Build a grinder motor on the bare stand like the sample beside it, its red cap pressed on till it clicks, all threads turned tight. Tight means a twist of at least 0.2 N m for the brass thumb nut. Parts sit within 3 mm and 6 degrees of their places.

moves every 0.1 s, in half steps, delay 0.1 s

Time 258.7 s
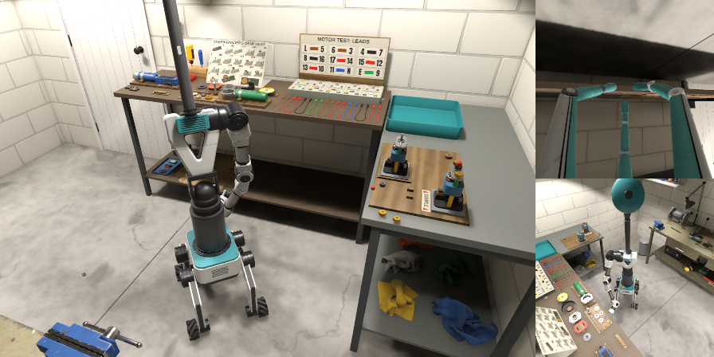C533 R422859745510550586417457535036t500475700i521512700m479513699e463751658

hold
hold
hold
hold
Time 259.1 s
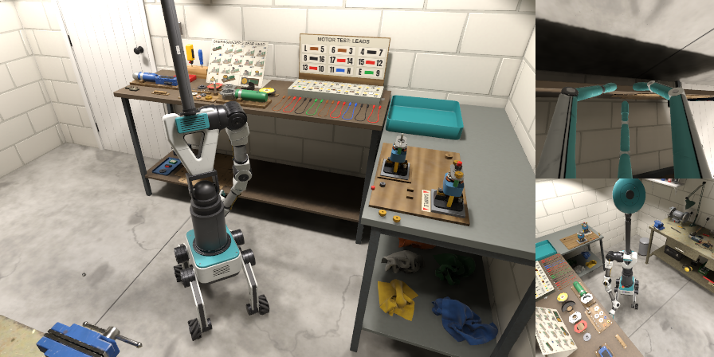C533 R420859745509550586416457534036t500475700i521512700m479513699e462751659

R487484494500494500500
R470466486500488500500
R444442477500478500500
R427424472503470501500
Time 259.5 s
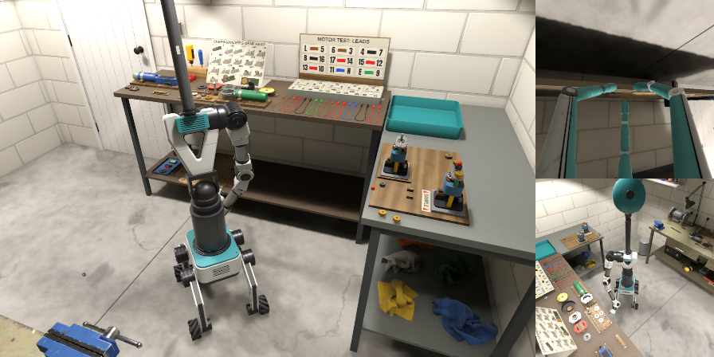C533 R415855743504551586414457529036t500475700i521512700m479513699e467750659

R414414468503466501500
R410410465503464501500
R408408465501464502500e551482524
R409408466503462501500
